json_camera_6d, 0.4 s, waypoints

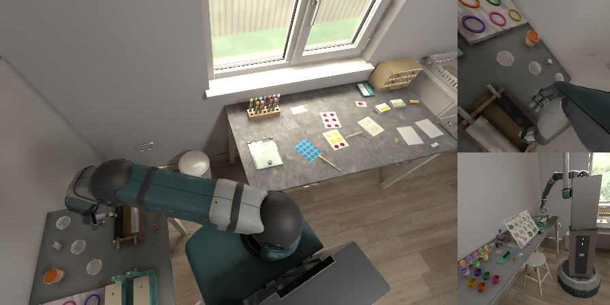R -504 274 894, 37 30 88, -89 39 24, 44, tips 15 17 124, 23 77 125, 7 76 125. Base. Head -28 58. Camera 1865, 0 -53 -85
{"arm": {"position": [-0.504, 0.274, 0.894], "rotation": [0.276, 0.870, -0.408, -0.886, 0.395, 0.242], "gripper": 0.044, "thumb": [0.015, 0.017, 0.124], "index": [0.023, 0.077, 0.125], "middle": [0.007, 0.076, 0.125]}, "base": [0.000, 0.000, 0.000], "head": [-0.489, 1.013]}

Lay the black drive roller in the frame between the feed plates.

{"arm": {"position": [-0.511, 0.300, 0.936], "rotation": [0.283, 0.870, -0.405, -0.888, 0.397, 0.231], "gripper": 0.044, "thumb": [0.015, 0.017, 0.124], "index": [0.023, 0.077, 0.125], "middle": [0.007, 0.076, 0.125]}, "base": [0.000, 0.000, 0.000], "head": [-0.488, 1.013]}
